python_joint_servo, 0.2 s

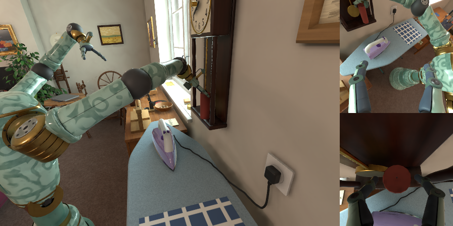R joints -58 146 51 49 -93 66 -31, 585 -378 1158, 46 -46 -76, -71 -71 0, 56, tips 0 -34 97, 0 33 97. L joints 118 34 -67 77 -43 91 -110, 370 34 1335, -11 -73 -67, -98 -2 18, 83, tips 0 50 96, 0 -49 97. Torso joints 415. Camera -78 -641 1385, 75 52 -40, 54 -84 -7
right.servo_j([-1.013, 2.543, 0.885, 0.856, -1.616, 1.148, -0.534])
right.gripper.move(0.056)
right.move_thumb(0.000, -0.034, 0.097)
right.move_index(0.000, 0.033, 0.097)
left.servo_j([2.057, 0.587, -1.170, 1.344, -0.744, 1.586, -1.915])
left.gripper.move(0.083)
left.move_thumb(0.000, 0.050, 0.096)
left.move_index(0.000, -0.049, 0.097)
torso.move(0.415)

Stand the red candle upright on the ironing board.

right.servo_j([-1.024, 2.535, 0.875, 0.878, -1.627, 1.127, -0.509])
right.move_thumb(0.000, -0.034, 0.096)
